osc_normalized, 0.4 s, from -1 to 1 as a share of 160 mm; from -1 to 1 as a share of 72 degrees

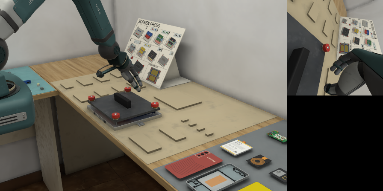R 626 228 89, 42 -27 -86, 55 83 1, 34, tips 15 22 124, 24 71 125, 7 72 125. Base. Camera -45 -924 568, 48 80 -36, 85 -53 -3

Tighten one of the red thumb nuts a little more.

[0.000, 0.465, -0.031, 0.002, 0.002, 0.082, 0.29, 0.000, 0.000, 0.000, 0.000, 0.000, 0.000, 0.000, 0.000, 0.000, 0.000, 0.000, 0.000]
